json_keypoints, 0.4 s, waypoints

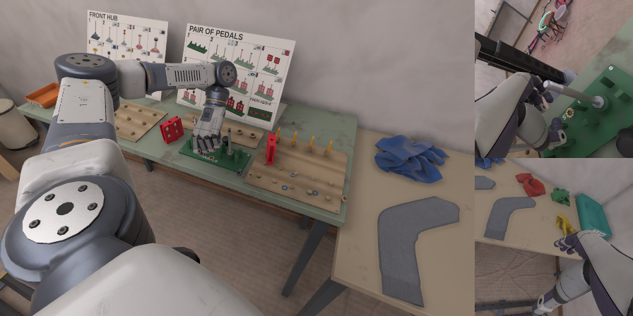R 425 -440 254, 0 0 -100, 100 0 0, 96, tips 15 -12 123, 21 106 124, 4 106 125, -13 107 122, -28 104 102. L 392 488 40, 6 -20 -98, 96 28 0, 16, tips 17 -25 107, 17 -69 108, 6 -43 74, -10 -40 66, -21 -39 59. Base. Head 47 46. Camera 105 60 535, 47 51 -72, 74 -68 0
{"right": {"points": [425.5, -440.0, 373.9, 367.5, -440.1, 253.9, 483.5, -440.1, 253.9], "thumb": [15.0, -12.0, 123.1], "index": [21.1, 105.6, 124.2], "middle": [4.0, 106.3, 125.3], "ring": [-12.5, 106.7, 121.6], "little": [-28.1, 104.4, 102.2]}, "left": {"points": [385.2, 512.7, 157.7, 409.0, 493.4, 40.4, 374.8, 483.4, 40.5], "thumb": [16.9, -25.3, 106.8], "index": [17.2, -68.8, 108.2], "middle": [6.5, -43.1, 73.9], "ring": [-9.8, -40.4, 65.9], "little": [-21.4, -38.8, 59.3]}, "base": [0.0, 0.0, 0.000], "head": [0.828, 0.800]}

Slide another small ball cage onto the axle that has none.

{"right": {"points": [425.4, -440.1, 374.0, 367.3, -440.1, 254.0, 483.3, -440.1, 254.0], "thumb": [14.9, -12.0, 123.1]}, "left": {"points": [384.7, 512.1, 115.1, 408.6, 493.3, -2.3, 374.1, 483.3, -2.3], "thumb": [16.8, -25.2, 106.8], "index": [16.4, -69.3, 108.1], "middle": [6.5, -43.1, 74.0], "ring": [-9.8, -40.4, 66.1], "little": [-21.2, -38.7, 58.6]}, "base": [0.0, 0.1, 0.000]}
